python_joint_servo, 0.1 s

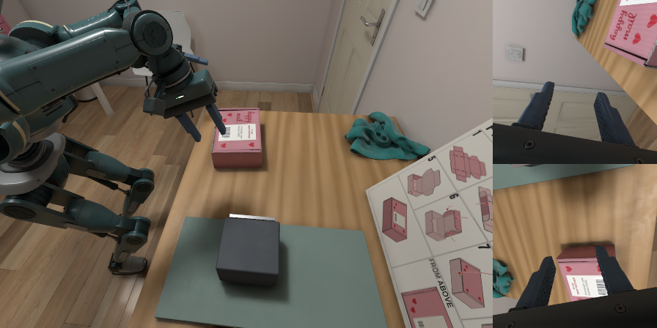R joints 132 45 -120 82 -75 82 -49, 561 -315 212, 32 -7 -94, -93 17 -33, 50. L joints 103 29 -100 116 22 -74 5, 565 29 185, 95 -17 -26, -26 4 -96, 50. Torso joints 307. Base. Camera 576 -717 539, 11 66 -74, 98 -18 -2
right.servo_j([2.302, 0.786, -2.097, 1.429, -1.315, 1.423, -0.850])
right.gripper.move(0.050)
left.servo_j([1.792, 0.500, -1.749, 2.024, 0.382, -1.286, 0.083])
left.gripper.move(0.050)
torso.move(0.307)
base.move(0.000, 0.000, 0.000)

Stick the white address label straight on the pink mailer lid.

finish()
